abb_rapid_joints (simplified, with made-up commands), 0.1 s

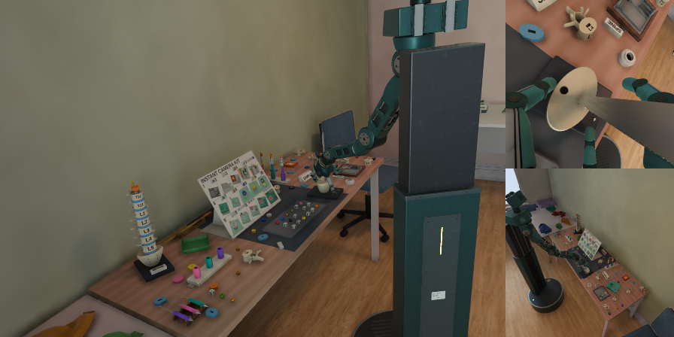R joints -30 26 45 1 -22 133, 583 214 78, 49 -26 -84, -43 -90 2, 113, tips 0 -65 152, 56 32 153, -56 32 153. Torso joints 789. Base. Camera -1244 540 841, 94 3 -33, -1 -99 -12
MoveAbsJ [-30.2,26.0,44.9,0.5,-21.7,132.8], v10, fine, tool0;
g_MoveTo 113.0;
Set_thumb [0.0,-65.3,152.3];
Set_index [55.8,32.2,152.9];
Set_middle [-56.0,32.3,152.7];
Set_torso [789.1];
Set_base [0.0,0.0,0.0];

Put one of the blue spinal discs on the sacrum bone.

MoveAbsJ [-30.2,24.6,50.2,0.4,-25.7,132.9], v300, fine, tool0;
Set_thumb [0.0,-65.5,152.3];
Set_index [56.0,32.6,152.9];
Set_middle [-56.0,32.6,152.6];
